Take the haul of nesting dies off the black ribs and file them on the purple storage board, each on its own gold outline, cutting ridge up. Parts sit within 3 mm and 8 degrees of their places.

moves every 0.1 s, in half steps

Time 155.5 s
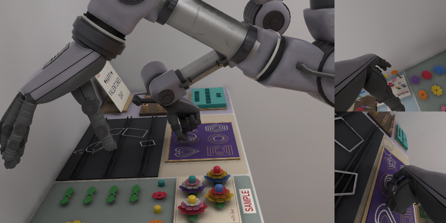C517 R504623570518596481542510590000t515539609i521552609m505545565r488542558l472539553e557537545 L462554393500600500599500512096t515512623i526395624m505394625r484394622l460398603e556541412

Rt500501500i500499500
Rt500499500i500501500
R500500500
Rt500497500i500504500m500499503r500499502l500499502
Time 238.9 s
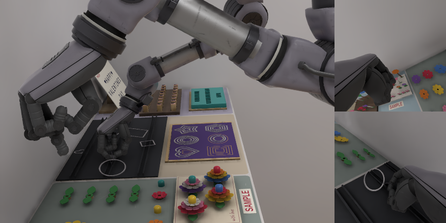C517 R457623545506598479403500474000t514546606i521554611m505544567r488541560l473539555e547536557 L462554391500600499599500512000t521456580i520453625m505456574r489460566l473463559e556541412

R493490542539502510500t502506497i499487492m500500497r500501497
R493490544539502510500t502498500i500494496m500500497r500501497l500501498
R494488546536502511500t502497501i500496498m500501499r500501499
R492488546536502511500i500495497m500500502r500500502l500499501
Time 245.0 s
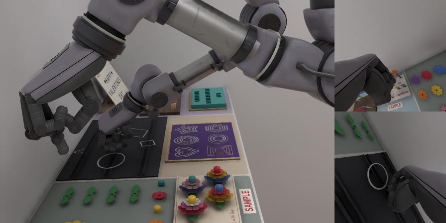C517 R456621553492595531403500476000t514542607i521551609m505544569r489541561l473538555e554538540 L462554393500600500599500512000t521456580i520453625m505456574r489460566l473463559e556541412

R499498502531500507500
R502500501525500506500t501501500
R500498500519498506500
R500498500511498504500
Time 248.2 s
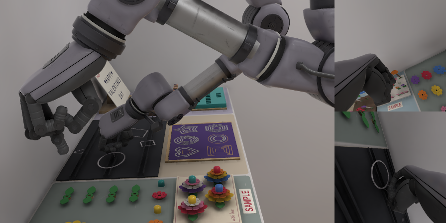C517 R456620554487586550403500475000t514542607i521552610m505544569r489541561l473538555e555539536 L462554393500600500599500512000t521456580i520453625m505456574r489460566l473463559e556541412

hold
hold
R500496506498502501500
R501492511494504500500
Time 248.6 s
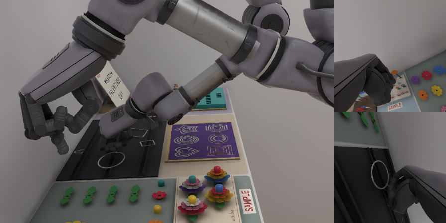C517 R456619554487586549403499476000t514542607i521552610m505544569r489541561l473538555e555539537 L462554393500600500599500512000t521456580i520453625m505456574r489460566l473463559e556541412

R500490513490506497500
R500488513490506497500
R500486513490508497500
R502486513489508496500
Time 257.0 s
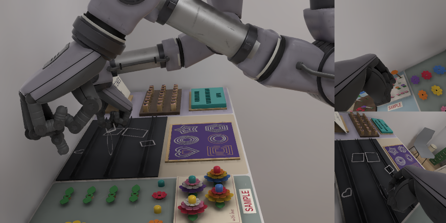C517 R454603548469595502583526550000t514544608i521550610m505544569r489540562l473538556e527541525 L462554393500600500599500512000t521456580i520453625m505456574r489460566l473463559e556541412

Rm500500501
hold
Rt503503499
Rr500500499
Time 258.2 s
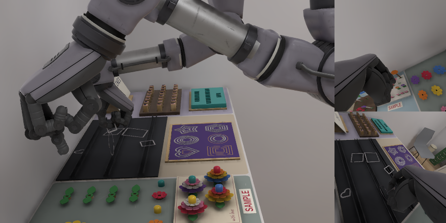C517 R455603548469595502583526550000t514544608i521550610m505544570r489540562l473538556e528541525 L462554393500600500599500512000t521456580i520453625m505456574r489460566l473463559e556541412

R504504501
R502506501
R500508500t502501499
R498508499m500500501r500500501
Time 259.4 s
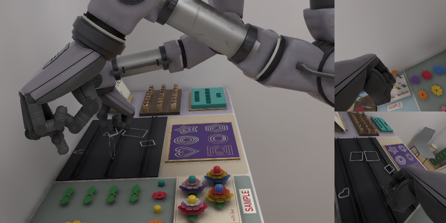C517 R455606548469595502583526550000t514544608i521550610m505544571r489541564l473538557e528541525 L462554393500600500599500512000t521456580i520453625m505456574r489460566l473463559e556541412

hold
R500500500502494501500t502503498i500496497m500500499
R500500500504482499500t503505498i500495497m500500497r500500498l500500498
R502502499507472496500m500500497r500500497
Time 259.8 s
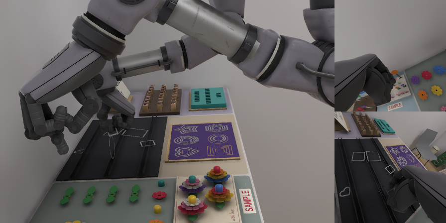C517 R455606548469595501580525555000t514544608i521550610m505544571r489541563l473538558e529541524 L462554393500600500599500512000t521456580i520453625m505456574r489460566l473463559e556541412

R502502501510468495500m500500497l500500498
R500500500511464493500t503503498i500496497r500501498l500500498
R500500500512458489500t503504498i500495497
R500502500510454486500t502503499i500496498
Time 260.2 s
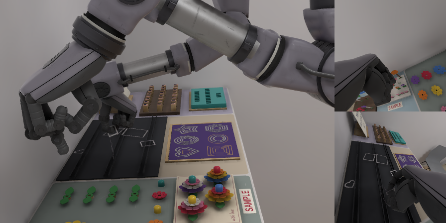C517 R456606548475597501562515577000t514544608i521550610m505544568r488542560l473538555e531541521 L462554393500600500599500512000t521456580i520453625m505456574r489460566l473463559e556541412

R499502502511452485500
R499500502510450482500i500496497r500499500
R500500500508448481500m500500501r500499501l500500501
R502502501505446483500t503504498
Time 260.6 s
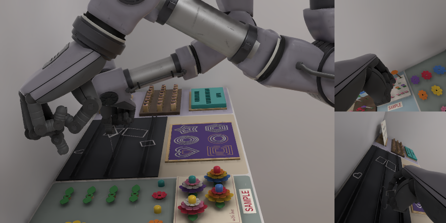C517 R456606548488599501530503595000t513544608i521550610m505544568r489541560l473538555e534541520 L462554393500600500599500512000t521456580i520453625m505456574r489460566l473463559e556541412

R502502501503446484500t503506497i499493495
R499502502502448486500t503508496i499492494m500500499r500500499l500501499
R499500502501450490500i499491494
R500502500500450494500t503504498i500495497m500500497r500501497l500501498
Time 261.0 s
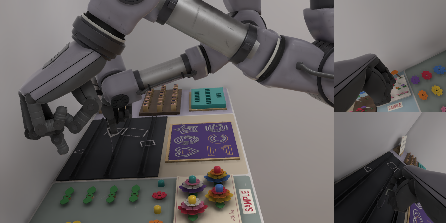C517 R457607548499600500490500599000t513545607i521550610m505544568r489541560l473539555e540541521 L462554393500600500599500512000t521456580i520453625m505456574r489460566l473463559e556541412

R500502500501452498500t503501499i500497498m500500497l500501498
R499502502500456500500t503501500m500500499r500501500l500500499
R499502502499462502500t504505498i500495496m500500502r500500502l500499501
R500502500499466502500t503505498i500495497m500500501r500500501
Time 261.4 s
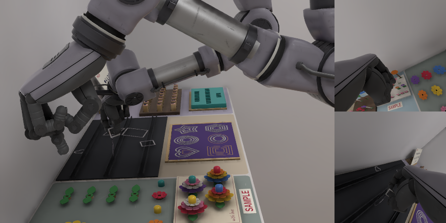C517 R456607548500600500457500590000t513544608i521550610m505544567r488542559l473539554e547540524 L462554393500600500599500512000t521456580i520453625m505456574r489460566l473463559e556541412

R502500501500470500500t503504498
R500500500500480500500
R500500500500492500500
hold
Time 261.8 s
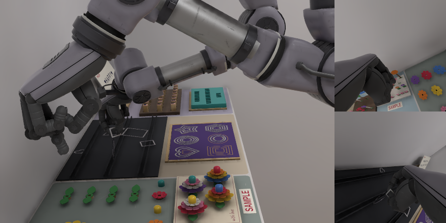C517 R457607548501600500443500582000t513544608i521550610m505544567r488542559l473539554e550540526 L462554393500600500599500512000t521456580i520453625m505456574r489460566l473463559e556541412

Ri500496497
hold
R500502500500492500500
R499502502500478500500i500495496
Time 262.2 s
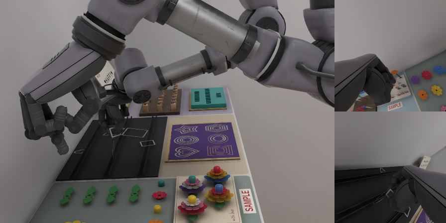C517 R457607548500600500441500581000t513544608i521550610m505544567r488542559l473539554e551540526 L462554393500600500599500512000t521456580i520453625m505456574r489460566l473463559e556541412

R499502502500470500500l500500499
R500502500499468502500t503505498m500500499r500500499l500501499
R501502498498468501500t503508497i499489494m500501498l500501498
R500502500500468500500m500501498r500501498
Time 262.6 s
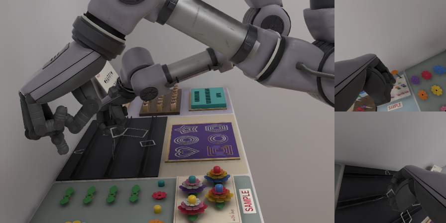C517 R457608548500600500424500565000t514545607i521550610m505544566r488542559l472539553e554539530 L462554393500600500599500512000t521456580i520453625m505456574r489460566l473463559e556541412

R499502502500470500500t503507497m500501498r500501498l500501498
R500502500500472500500t503509495i499489492m500500498r500501498
R500502500500474500500t504511494i499488491
R500504500498474499500t504512493i499487490
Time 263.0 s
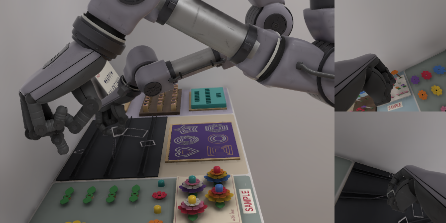C517 R457608549500600501412500547000t514545608i521548610m505545563r488543556l472540551e557538534 L462554393500600500599500512000t521456580i520453625m505456574r489460566l473463559e556541412

R498502499498482499500t504514492i499486488
R498502499500490500500t505515491i499484487
R499502498500502500500t505516490i499484486
hold
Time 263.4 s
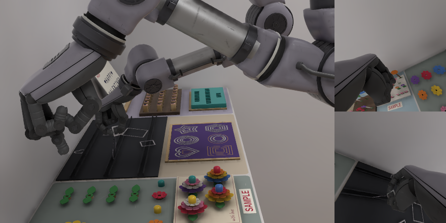C517 R457608549501600501410501543000t514545608i521547610m505545563r488543556l472540551e557538535 L462554393500600500599500512000t521456580i520453625m505456574r489460566l473463559e556541412

R499502498
hold
hold
R499502498498490501500
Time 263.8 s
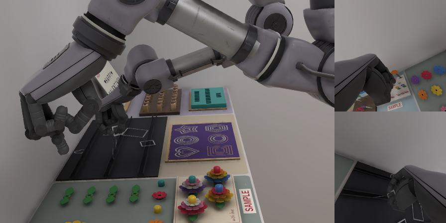C517 R457608549501600501410501544000t513546607i521547609m505545563r488543556l472540551e557538535 L462554393500600500599500512000t521456580i520453625m505456574r489460566l473463559e556541412

R499502498497482503500
R498504499499478504500
R498504499499478502500
R497504497498480501500
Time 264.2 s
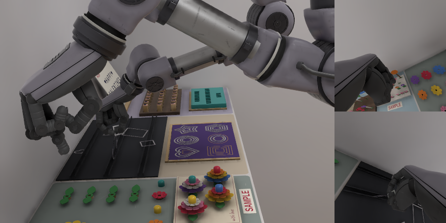C517 R457608549500600501406500535000t513546608i521547610m505545563r488543556l472540551e558538538 L462554393500600500599500512000t521456580i520453625m505456574r489460566l473463559e556541412

R496500499499504502500
Rt503493504i501508505m500500503r500499502l500499502
R502498499500502500500m500499506r500498505l500498504
Rm500499507r500498506l501498505
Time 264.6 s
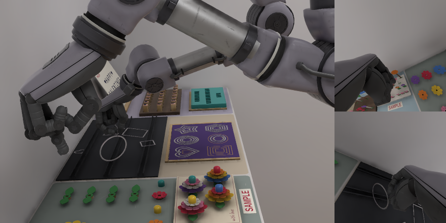C517 R457608549500600500407500537000t512548606i521545607m505544566r488542559l473539553e558538537 L462554393500600500599500512000t521456580i520453625m505456574r489460566l473463559e556541412

R500500500t504495502m500499506r500499506l500499505
Rm500500504r500499504
Rm500500503l500500502
Rt503495502i500506502r500500502
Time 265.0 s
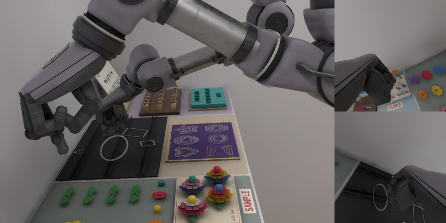C517 R457608549500600500407500537000t512548606i521545607m505543573r489540565l473538558e558538537 L462554393500600500599500512000t521456580i520453625m505456574r489460566l473463559e556541412

Rt503494502r500500501l500500501
Rt502494502i500507502
Rt502493502
hold
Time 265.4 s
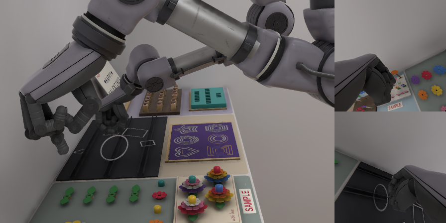C517 R457608549500600500407500537000t512548605i521546606m505543574r489540566l473538559e558538537 L462554393500600500599500512000t521456580i520453625m505456574r489460566l473463559e556541412

Rt502493503i501507504
Rt501493503
Rt501492503i501508504
hold
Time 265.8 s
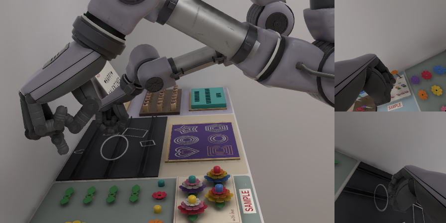C517 R457608549500600500407500537000t511547605i521546607m505543574r489540566l473538559e558538537 L462554393500600500599500512000t521456580i520453625m505456574r489460566l473463559e556541412

Ri501508503
Rt501492502
Rt501496501i500504501m500500499r500500499l500500499
Rt501504498i500497498m500500498r500500498l500500498
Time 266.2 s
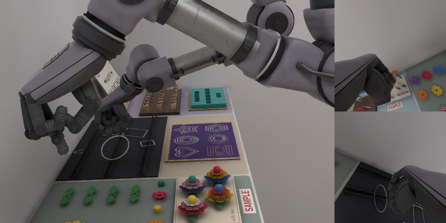C517 R457608549500600500407500537000t512540607i521553609m505543573r489540565l473538559e558538537 L462554393500600500599500512000t521456580i520453625m505456574r489460566l473463559e556541412

Rt502511495i499490494m500500497r500500497l500500497
Rt504516491i499486490m500500497r500500497
Rt503511494i499489493m500500497r500500497l500500498
Rt503504498i500496497m500500497r500500497l500500498
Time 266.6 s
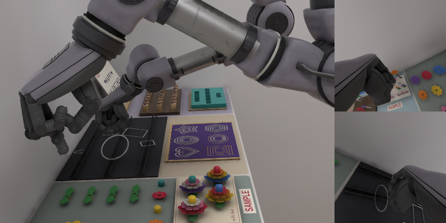C517 R457608549500600500407500537000t511547604i521547606m505543570r489540562l473538556e558538537 L462554393500600500599500512000t521456580i520453625m505456574r489460566l473463559e556541412

Rt502497502i500502501m500500497r500500497l500500498
Rt502495503i500504503m500500497r500501497l500501498
Rm500500497l500501498
Rm500501499r500501500l500501499
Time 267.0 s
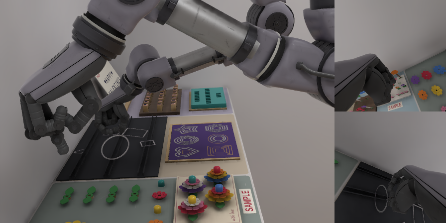C517 R457608549500600500407500537000t512543606i521551609m505544566r488541558l473539553e558538537 L462554393500600500599500512000t521456580i520453625m505456574r489460566l473463559e556541412

Rm500501501l500500501
Rm500500502r500500502
Rt501502499i500498498m500500502
R500498500t502508495i500492494
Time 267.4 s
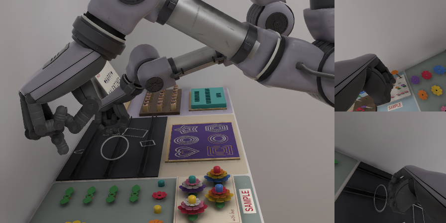C517 R457608549500600500407500537000t513543606i521551608m505544567r488541560l473539554e558538537 L462554393500600500599500512000t521456580i520453625m505456574r489460566l473463559e556541412

R500494500500498500500t502510494i499491493m500500498r500501498l500501498
R500488500500494500500t501504498i499496497m500500497
R501486498500490500500t501497502i500502502r500501497l500501498
R499486496500482500500i500503502m500501498
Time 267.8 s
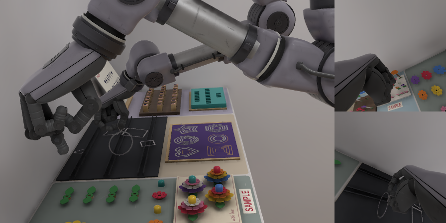C517 R457605549500600500405500531000t512543606i521551608m505544565r488542557l472540552e559537538 L462554393500600500599500512000t521456580i520453625m505456574r489460566l473463559e556541412

R500488494498472499500m500500501r500500501l500499501
R500492494498468499500m500500502r500499502l500499502
R500494494500466500500t501503498i500496497m500499503r500499503l500499502
R500494492500466500500t502508496i500492495m500500501r500500501
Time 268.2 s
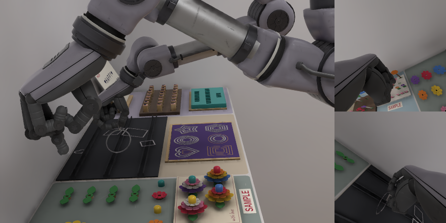C517 R457603547500600500400500506000t513543606i521551608m505544567r488542559l473539554e560536543 L462554393500600500599500512000t521456580i520453625m505456574r489460566l473463559e556541412

R500496494500466500500t502508496m500501498r500501498l500501498
R500498494500468500500t501501499i500498499m500500497
R502500494500466500500t501497501i500502501m500500497r500501498
R502500494498466499500m500499500r500499500
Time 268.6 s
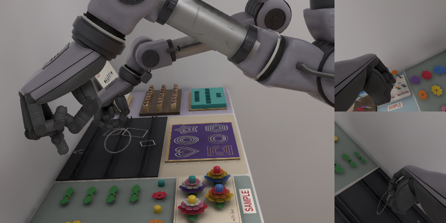C517 R457603546500600501402500480000t512542606i521551608m505544564r488543557l472540552e559535549 L462554393500600500599500512000t521456580i520453625m505456574r489460566l473463559e556541412

R502500494498466499500m500500502r500499502l500499502
R502500494500466500500m500500503
R502500494500466500500t501504499i500497498m500500503r500499502l500499502
R502500494498466499500t501508496i499493495m500500501r500500501
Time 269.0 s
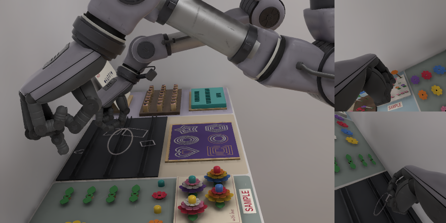C517 R457603544500600500410500456000t513543606i521551608m505544567r488541559l473539554e557534556 L462554393500600500599500512000t521456580i520453625m505456574r489460566l473463559e556541412

R504500495498466499500m500500497r500501498l500501498
R504500495500468500500t501501500i500498499m500500497r500501497
R503500497500468500500t501497502i500502502m500500497
R503500497500466500500m500501500r500500501
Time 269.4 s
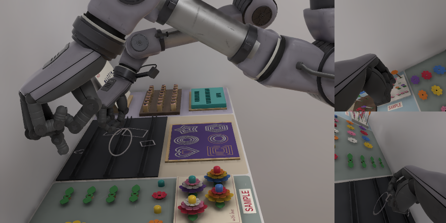C517 R458603543499600500425500434000t512543606i521551609m505544564r488542557l472540552e553533561 L462554393500600500599500512000t521456580i520453625m505456574r489460566l473463559e556541412

R503498497500466500500m500500502l500499501
R504498495498466499500t501501499i500499499m500500503r500499503l500499502
R504500495499468498500t501506497i499495496
R503502497501468498500t502509495i499491494m500500499r500500499l500501500
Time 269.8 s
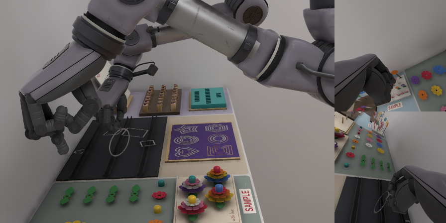C517 R459603542500600500444500417000t512544605i521550608m505544566r488541560l473539553e548532565 L462554393500600500599500512000t521456580i520453625m505456574r489460566l473463559e556541412

R503502497500466500500t501504498i499496497m500500497r500501497l500501498
R505502497500466500500t501498501i500502501
R505502497500466500500t501497502
R505502497500470500500m500500502r500500501l500499501
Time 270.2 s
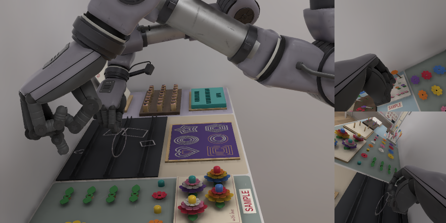C517 R460603541499600500467500406000t512542606i521551608m505544564r488542557l472540552e543532566 L462554393500600500599500512000t521456580i520453625m505456574r489460566l473463559e556541412

R503502497500474500500m500500503r500499502l500499502
R502504499501480498500m500500503r500499503l500499502
R501502498499486498500t501501499i500498499m500500502l500500502
R502500501498492499500t501506497i499494497l500500501
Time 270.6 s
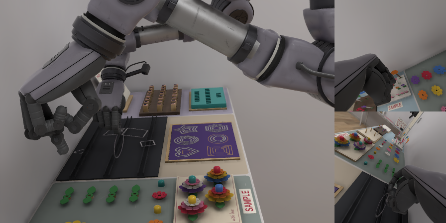C517 R460604541500600500480500402000t512542606i521551608m505544567r488541560l473539554e539533565 L462554393500600500599500512000t521456580i520453625m505456574r489460566l473463559e556541412

R502500501500498500500t502510494i499491494m500500499r500501499l500500499
R500500500t502506497i500495497m500500497r500501497l500501498
Rt501498501i500502501
Rl500501499
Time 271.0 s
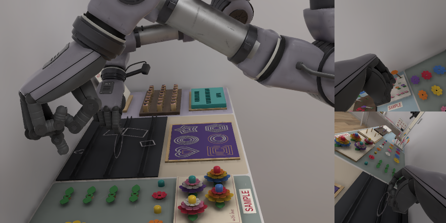C517 R461604541500600500481500402000t512543606i521551608m505544565r488542557l472540552e539533565 L462554393500600500599500512000t521456580i520453625m505456574r489460566l473463559e556541412

Rt501498501m500500501r500500501l500500501
Rm500500502r500499502l500499501
R499500502m500500502r500499502l500499502
Rt501500500m500500502r500499502
